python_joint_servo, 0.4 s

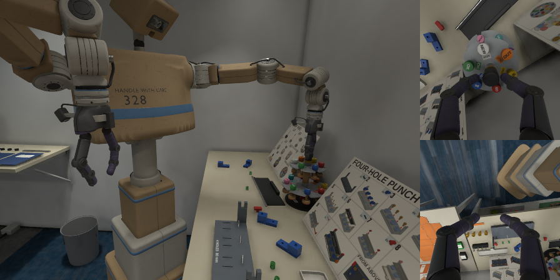R joints 125 35 -117 119 -71 22 45, 347 -253 1097, 0 0 -100, -57 82 0, 38, tips 0 -27 146, 0 27 147. L joints 101 44 -120 47 -77 21 16, 451 519 1008, 0 0 -100, -20 98 0, 39, tips 0 28 146, 0 -27 147. Torso joints 600. Base. Camera 830 -371 1291, -72 64 -26, 66 75 1
right.servo_j([2.187, 0.613, -2.048, 2.071, -1.240, 0.379, 0.791])
right.gripper.move(0.038)
right.move_thumb(0.000, -0.027, 0.146)
right.move_index(0.000, 0.027, 0.147)
left.servo_j([1.758, 0.760, -2.102, 0.823, -1.352, 0.367, 0.273])
left.gripper.move(0.039)
left.move_thumb(0.000, 0.028, 0.146)
left.move_index(0.000, -0.027, 0.147)
torso.move(0.600)
base.move(0.000, 0.000, 0.000)

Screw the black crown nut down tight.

left.servo_j([1.756, 0.771, -2.079, 0.834, -1.361, 0.346, 1.208])
left.gripper.move(0.038)
